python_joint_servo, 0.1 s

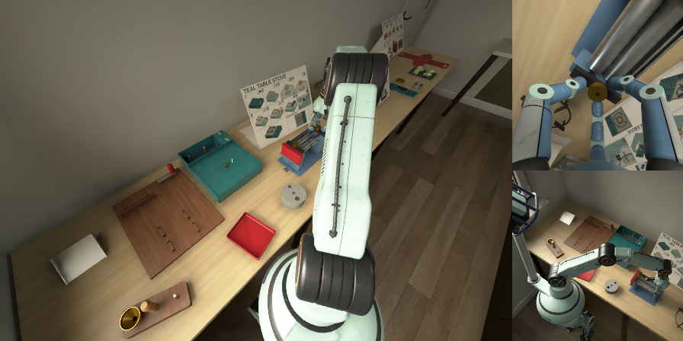R joints 57 47 65 4 65 -65, 344 -534 148, -1 -1 -100, 99 12 -1, 36, tips 0 -26 146, 23 13 146, -23 13 146. Torso joints 313. Base. Camera 25 158 700, 46 -43 -78, -69 -73 0
arm.servo_j([0.992, 0.828, 1.132, 0.066, 1.133, -1.138])
arm.gripper.move(0.036)
arm.move_thumb(0.000, -0.026, 0.146)
arm.move_index(0.023, 0.013, 0.146)
arm.move_middle(-0.023, 0.013, 0.146)
torso.move(0.313)
base.move(0.000, 0.000, 0.000)

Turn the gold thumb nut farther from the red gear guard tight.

arm.servo_j([0.992, 0.829, 1.130, 0.065, 1.136, -1.617])
arm.move_index(0.022, 0.013, 0.146)
